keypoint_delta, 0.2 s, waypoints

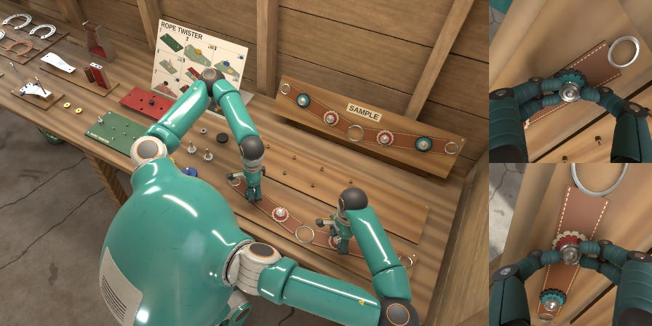R 257 1069 502, 0 100 -1, -4 1 100, 22, tips 0 -21 130, 12 18 131, -12 18 131. L -7 1069 687, -2 100 -1, -18 0 98, 22, tips 0 21 130, 12 -18 130, -12 -19 131. Base. Camera 1949, -2 80 61, 100 3 0

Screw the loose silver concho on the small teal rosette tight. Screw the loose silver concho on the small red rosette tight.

R501501502500500495498500505t500498498i500502499m500501498 L500501500498500503501500493t500503498i500498499m500500498 B500500500
